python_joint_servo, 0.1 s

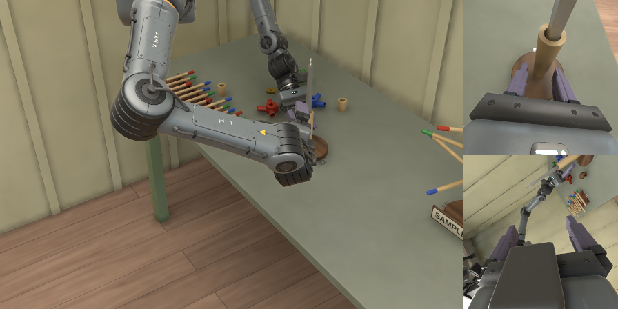R joints -35 72 7 105 -47 57 126, 309 -308 332, 11 98 -18, -33 -14 -93, 94. L joints 46 41 -112 89 7 2 -132, 385 67 71, 28 -73 -62, -94 -35 -1, 46. Torso joints 539. Base. Camera 167 -1527 1156, 0 80 -59, 100 -2 -3
right.servo_j([-0.610, 1.261, 0.121, 1.833, -0.818, 0.991, 2.192])
right.gripper.move(0.094)
left.servo_j([0.807, 0.723, -1.946, 1.552, 0.120, 0.031, -2.312])
left.gripper.move(0.046)
torso.move(0.539)
base.move(0.000, 0.000, 0.000)

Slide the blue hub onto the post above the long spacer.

right.servo_j([-0.609, 1.262, 0.120, 1.833, -0.818, 0.991, 2.192])
left.servo_j([0.828, 0.844, -1.980, 1.643, 0.170, 0.056, -2.317])
